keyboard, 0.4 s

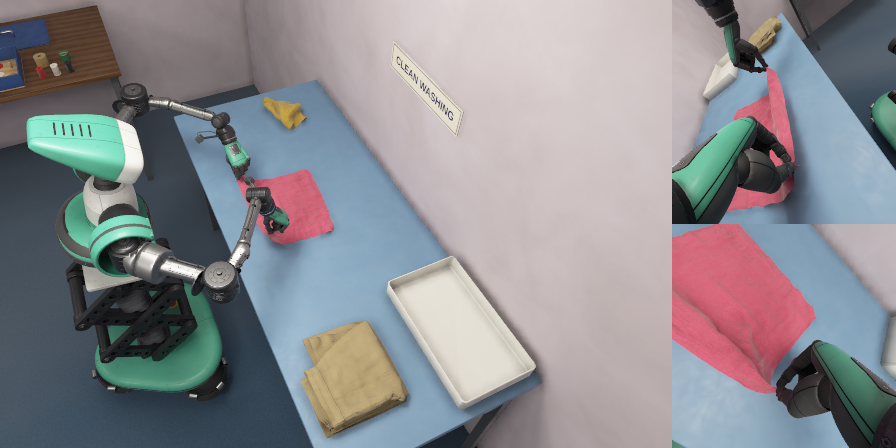R -199 1418 1126, -30 94 -17, 82 34 46, 0, tips 13 44 122, 16 54 124, 7 45 63, -10 43 56, -22 42 51. L -349 1419 1397, 0 100 0, -58 0 82, 0, tips 16 -42 123, 17 -55 124, 6 -45 63, -10 -43 56, -22 -42 51. Base. Camera 2320, 2 77 63, 100 -2 0

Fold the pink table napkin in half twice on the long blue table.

R> a31 f31 s14 k1 j2 L> a36 f30 s17
